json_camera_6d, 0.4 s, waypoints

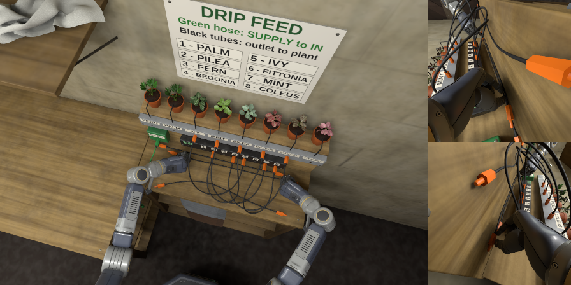R 309 156 1218, 19 -48 86, -97 -23 8, 1, tips 12 35 124, 16 58 125, 6 43 74, -10 40 66, -21 39 60. L -132 60 1258, 19 -48 86, -97 -22 9, 1, tips 14 -35 124, 16 -58 126, 7 -43 74, -10 -40 66, -21 -39 60. Base. Camera 1985, 1 -38 -93
{"right": {"position": [0.309, 0.156, 1.218], "rotation": [-0.152, 0.847, 0.509, -0.971, -0.225, 0.085], "gripper": 0.001, "thumb": [0.012, 0.035, 0.124], "index": [0.016, 0.058, 0.125], "middle": [0.006, 0.043, 0.074], "ring": [-0.010, 0.040, 0.066], "little": [-0.021, 0.039, 0.060]}, "left": {"position": [-0.132, 0.060, 1.258], "rotation": [-0.149, 0.848, 0.508, -0.970, -0.224, 0.090], "gripper": 0.001, "thumb": [0.014, -0.035, 0.124], "index": [0.016, -0.058, 0.126], "middle": [0.007, -0.043, 0.074], "ring": [-0.010, -0.040, 0.066], "little": [-0.021, -0.039, 0.060]}, "base": [0.000, 0.000, 0.000]}

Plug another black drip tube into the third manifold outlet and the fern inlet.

{"right": {"position": [0.297, 0.200, 1.204], "rotation": [-0.153, 0.850, 0.504, -0.971, -0.225, 0.084], "gripper": 0.002, "thumb": [0.018, 0.035, 0.125], "index": [0.016, 0.059, 0.126], "middle": [0.006, 0.043, 0.074], "ring": [-0.010, 0.040, 0.066], "little": [-0.021, 0.039, 0.059]}, "left": {"position": [-0.143, 0.097, 1.245], "rotation": [-0.150, 0.849, 0.506, -0.970, -0.225, 0.089], "gripper": 0.001, "thumb": [0.015, -0.035, 0.124], "index": [0.016, -0.058, 0.126], "middle": [0.007, -0.043, 0.074], "ring": [-0.010, -0.040, 0.065], "little": [-0.021, -0.039, 0.059]}, "base": [0.000, 0.000, 0.000]}
